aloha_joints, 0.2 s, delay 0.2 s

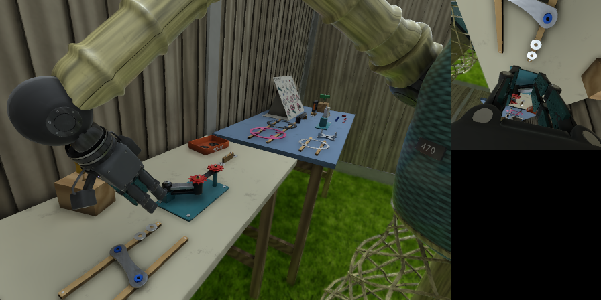R joints 121 -9 30 77 -37 -83 -12, 754 17 100, -30 -47 -83, 85 -52 -1, 34. Torso joints 594. Camera 609 415 369, -2 -93 -38, -100 0 6
[2.105, -0.152, 0.527, 1.337, -0.646, -1.447, -0.215, 0.30, 0.594]

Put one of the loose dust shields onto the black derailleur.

[1.989, -0.236, 0.487, 1.184, -0.662, -1.588, -0.230, 0.30, 0.593]
